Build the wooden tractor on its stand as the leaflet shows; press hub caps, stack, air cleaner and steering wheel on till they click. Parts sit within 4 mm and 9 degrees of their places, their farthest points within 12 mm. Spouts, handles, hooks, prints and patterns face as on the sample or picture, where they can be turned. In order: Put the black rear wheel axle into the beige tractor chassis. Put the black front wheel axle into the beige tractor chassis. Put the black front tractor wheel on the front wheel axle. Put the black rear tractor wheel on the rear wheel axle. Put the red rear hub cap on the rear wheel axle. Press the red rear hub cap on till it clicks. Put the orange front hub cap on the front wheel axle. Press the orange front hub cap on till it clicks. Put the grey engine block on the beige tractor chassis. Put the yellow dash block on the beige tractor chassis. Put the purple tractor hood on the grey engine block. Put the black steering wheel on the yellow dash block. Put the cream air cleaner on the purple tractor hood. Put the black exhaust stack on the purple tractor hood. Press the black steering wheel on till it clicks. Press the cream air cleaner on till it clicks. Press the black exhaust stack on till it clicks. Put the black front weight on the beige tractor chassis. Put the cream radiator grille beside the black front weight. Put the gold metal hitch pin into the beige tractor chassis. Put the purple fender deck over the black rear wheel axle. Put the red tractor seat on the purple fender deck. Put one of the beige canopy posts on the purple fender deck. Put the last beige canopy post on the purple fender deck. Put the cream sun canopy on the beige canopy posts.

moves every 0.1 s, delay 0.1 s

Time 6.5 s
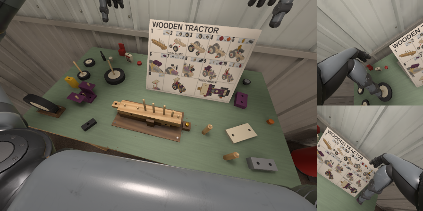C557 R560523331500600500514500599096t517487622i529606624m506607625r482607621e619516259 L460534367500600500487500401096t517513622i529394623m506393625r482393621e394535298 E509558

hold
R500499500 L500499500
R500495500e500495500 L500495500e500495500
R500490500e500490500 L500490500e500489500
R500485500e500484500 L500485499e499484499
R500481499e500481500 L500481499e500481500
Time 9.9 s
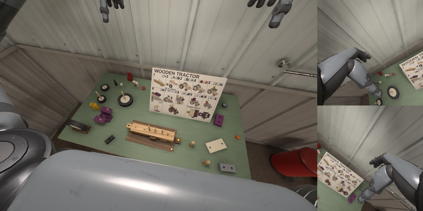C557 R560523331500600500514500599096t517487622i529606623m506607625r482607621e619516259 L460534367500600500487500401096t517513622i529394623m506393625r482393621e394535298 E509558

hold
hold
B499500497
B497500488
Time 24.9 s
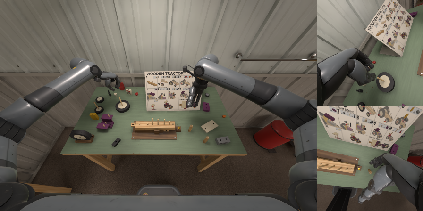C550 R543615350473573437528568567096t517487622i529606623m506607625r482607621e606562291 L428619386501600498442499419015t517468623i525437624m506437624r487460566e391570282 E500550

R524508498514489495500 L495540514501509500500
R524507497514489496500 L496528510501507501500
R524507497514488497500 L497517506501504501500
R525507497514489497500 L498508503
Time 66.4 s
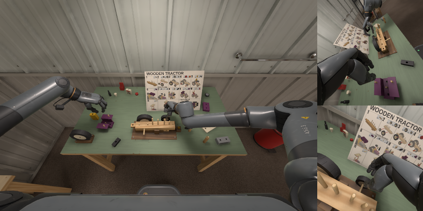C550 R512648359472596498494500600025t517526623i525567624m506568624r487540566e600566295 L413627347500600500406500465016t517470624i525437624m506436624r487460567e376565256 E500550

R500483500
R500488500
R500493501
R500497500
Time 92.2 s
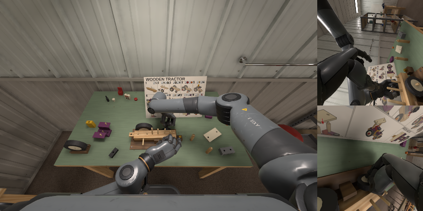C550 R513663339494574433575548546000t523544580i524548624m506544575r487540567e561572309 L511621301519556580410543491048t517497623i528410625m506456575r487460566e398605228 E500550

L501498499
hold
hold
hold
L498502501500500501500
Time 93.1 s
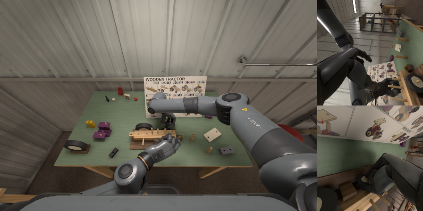C550 R513663339494574433575548546000t523544580i524548624m506544575r487540567e561572309 L509622302517555582409540492048t517497623i528410625m506456575r487460566e396604230 E500550

L472520517505502515500e481481516
L465521522507502517500e479476516
L458519527508502520500
L450516532509502522500
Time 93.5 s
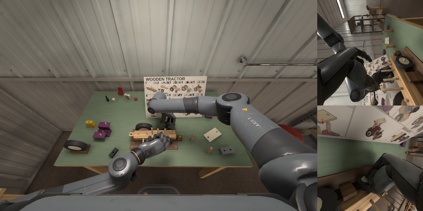C550 R513663339494574433575548546000t523544580i524548624m506544575r487540567e561572309 L495630310507550586401517499048t517497623i528410625m506456575r487460566e386592238 E500550

L443512537509501523500
L437508537507499522500e479455515
L433505532502496518500e481450512
L429500529498492514500e483446507
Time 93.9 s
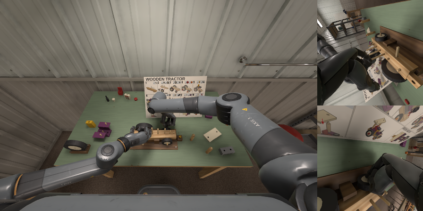C550 R513663339494574433575548546000t523544580i524548624m506544575r487540567e561572309 L469635326493541591401484499048t517497623i528410625m506456575r487460566e377574243 E500550

L427494526496489511500e487445503
L427493517492484505500e491444499
L433498500486478495500e496445494
L442503486482472486500e499449491
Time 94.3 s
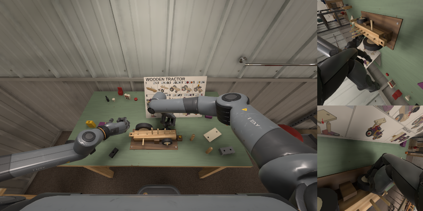C550 R513663339494574433575548546000t523544580i524548624m506544575r487540567e562572309 L440633334474546585405472486048t517497623i528410625m506456575r487460566e373556244 E500550

L449503479482469483500e503454491
L453500478484467483500
L455496479486467483500
L457493480489466484500
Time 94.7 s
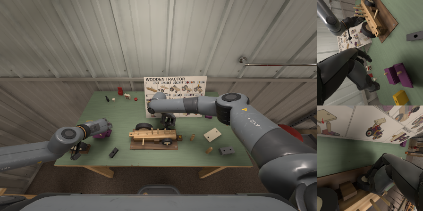C550 R513663339494574433575548546000t523544580i524548624m506544575r487540567e561572309 L414634324456574550417487446048t517497623i528410625m506456575r487460566e375531239 E500550

L460490482491467486500
L464488483493468487500
L467486484496469488500
L471485486498471489500
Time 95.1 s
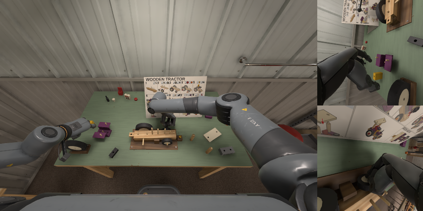C550 R513663339494574433575548546000t523544580i524548624m506544575r487540567e561572309 L398630315457588519449494414048t517497623i528410625m506456575r487460566e381515236 E500550

L476486488499474490500e516475496
L480488489500477492500e515478499
L484490491500480493500e513483499
L487492493500484494500e510487498
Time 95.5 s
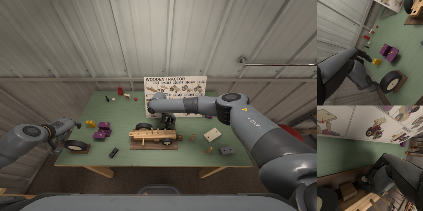C550 R513663339494574433575548546000t523544580i524548624m506544575r487540567e561572309 L389625310464593505480498402048t517497623i528410625m506456575r487460566e386508234 E500550

L490494494501488496500e508490499
L493495496501491497500
L496497498
L499498499500498500500
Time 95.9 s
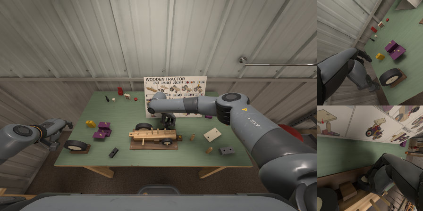C550 R513663339494574433575548546000t523544580i524548624m506544575r487540567e561572309 L384622307471596500500500400048t517497623i528410625m506456575r487460566e390503233 E500550

hold
L500500500
hold
hold
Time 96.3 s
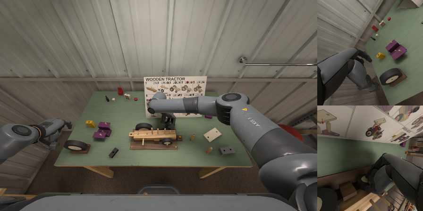C550 R513663339494574433575548546000t523544580i524548624m506544575r487540567e561572309 L384622307471596500501500400048t517497623i528410625m506456575r487460566e390503234 E500550

Lt500501500i500498500m500500504r500500501
Lt500506500i501492500m500498520r500501513
Lt500512500i501489500m500478541r500489539
Lt500513498i501490499m500445542r497453552
Li501492498m500447526r495436537
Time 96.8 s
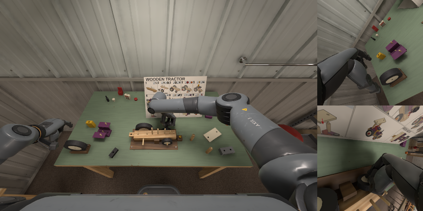C550 R513663339494574433575548546000t523544580i524548624m506544575r487540567e561572309 L384622307471596500501500400077t517509623i529398625m506433618r487447609e390503234 E500550

Lt500504499m500463507r496454513
Lm500483500r498476499
Lm500492499r499489498
hold
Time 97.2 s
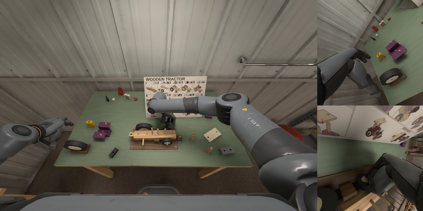C550 R513663339494574433575548546000t523544580i524548624m506544575r487540567e561572309 L384622307471596500501500400096t516513622i529394623m506394625r482396622e390503234 E500550

L500501500t500497501i499508502m500502500r500502500
R500499501 L500505500t500492502i499513502m500509500r501510500
R500498503 L500510500t500489502i499515501m500512500r501512500
R499496507 L500520500t500489501i499511500m500512500r501511500
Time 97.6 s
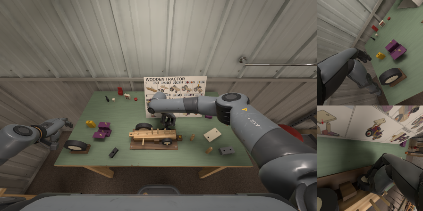C550 R513663339494574433575548546000t523544580i524548624m506544575r487540567e561572309 L384623307471596500501500400089t517507623i528404625m506399625r483401621e389503234 E500550

R497491510500499501500 L500529500t500489500i499510500m500512500r501512500
R493481511502496504500 L499530500t500491500i499511500m500512500r501512500
R489471512503493508500 L499526500t500490500i499510500m500512500r501511500
R486468512503491510500 L500518499t500490500i500504500m500511500r500505500
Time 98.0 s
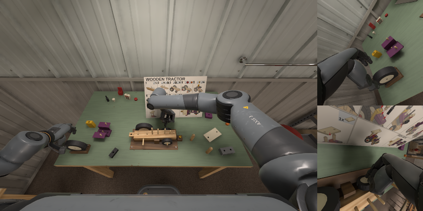C550 R511657343493575434571550550000t523544580i524548624m506544575r487540567e561570309 L384635307471596499501500400061t517494624i527419625m506415625r484416621e383513236 E500550

R484470513503490512500 L501511499t500491500i500504500m500505500r500505500
R483477513502489513500 L501505500t500501500m500501500r500504500
R482484514502489513500 Lt501493499i499508499m500504499
R481492514501489513500e496497501 Lt500497500i500501500m500502500
